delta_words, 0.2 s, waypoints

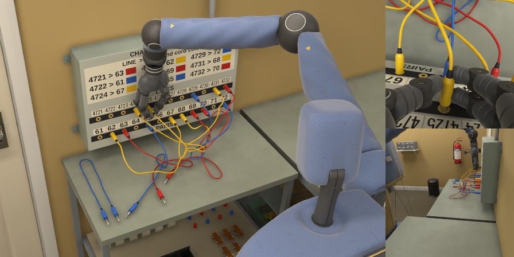R -111 1099 1569, -7 99 11, -84 0 -54, 6, tips 0 -18 175, 15 9 177, -15 12 177. Base. Camera 1312, 2 60 80, 100 -3 0

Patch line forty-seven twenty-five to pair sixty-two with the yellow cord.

R left 6 up 1 away 12 tipaway 0 close 6t500535480i500472485m500473485 B500500500
